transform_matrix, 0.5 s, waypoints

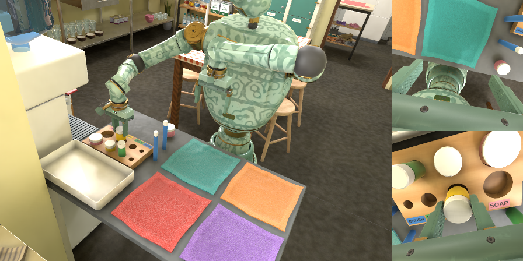R 488 -342 83, 0 1 -100, -1 -100 -1, 41. L 348 -14 277, 0 0 -100, 0 -100 0, 110. Base. Camera 1213 346 816, -74 -35 -58, -49 86 11
right matrix: 1.000 -0.014 0.003 0.488 -0.014 -1.000 0.007 -0.342 0.003 -0.007 -1.000 0.083; gripper: 0.041
left matrix: 1.000 0.000 -0.001 0.348 0.000 -1.000 0.000 -0.014 -0.001 0.000 -1.000 0.277; gripper: 0.110
base: 0.000 0.000 0.000

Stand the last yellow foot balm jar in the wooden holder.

right matrix: 1.000 -0.013 0.001 0.488 -0.013 -1.000 0.007 -0.341 0.001 -0.007 -1.000 0.077; gripper: 0.037
left matrix: 1.000 0.000 0.000 0.348 0.000 -1.000 0.000 -0.014 0.000 0.000 -1.000 0.277
